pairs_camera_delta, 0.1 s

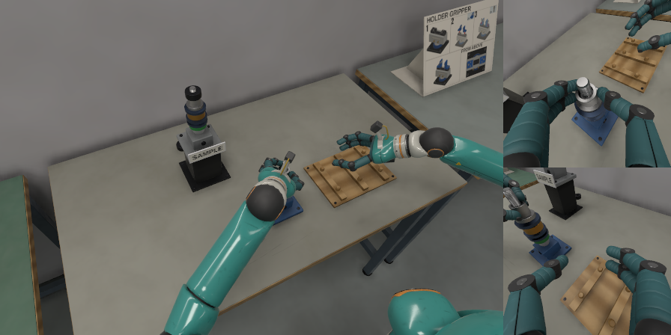R 251 -40 898, -78 8 62, 39 -71 58, 54, tips 0 -36 145, 12 35 147, -12 35 147. L 84 9 828, 25 -25 93, 86 49 -10, 24, tips 0 23 146, 12 -15 145, -12 -22 147. Base. Camera 824, 3 -62 -78

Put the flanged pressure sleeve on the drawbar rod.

R: position x=+0 y=+0 z=-1 grip=+1 thumb thumb_x=+0 thumb_y=+0 thumb_z=+0 index index_x=+0 index_y=+0 index_z=+0 middle middle_x=+0 middle_y=-1 middle_z=+0 | L: position x=-1 y=-1 z=-1 rotation rx=+0.1 ry=-0.1 rz=+0.0 grip=+5 thumb thumb_x=+0 thumb_y=+2 thumb_z=-1 index index_x=+0 index_y=-5 index_z=+0 middle middle_x=+0 middle_y=-5 middle_z=+0 | base forward=+0 left=+0 turn_left=+0.0
